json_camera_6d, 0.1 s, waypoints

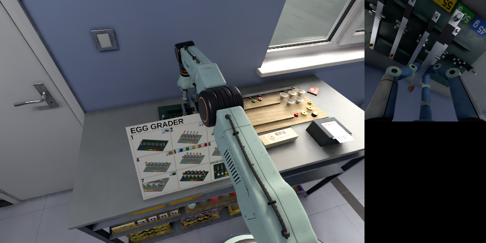R 33 -117 896, 8 67 74, -98 19 -6, 9, tips 0 -18 147, 8 6 144, -8 6 143. Base. Head -15 48. Camera 704, 0 -67 -74
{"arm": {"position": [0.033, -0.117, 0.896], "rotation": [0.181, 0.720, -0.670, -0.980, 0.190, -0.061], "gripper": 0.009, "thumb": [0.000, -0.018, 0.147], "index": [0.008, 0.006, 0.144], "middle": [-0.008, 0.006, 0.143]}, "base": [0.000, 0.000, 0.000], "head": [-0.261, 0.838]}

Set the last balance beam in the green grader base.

{"arm": {"position": [0.033, -0.117, 0.897], "rotation": [0.182, 0.720, -0.670, -0.980, 0.190, -0.062], "gripper": 0.000, "thumb": [0.000, -0.002, 0.139], "index": [0.009, -0.003, 0.142], "middle": [-0.008, -0.004, 0.141]}, "base": [0.000, 0.005, 0.000], "head": [-0.265, 0.827]}
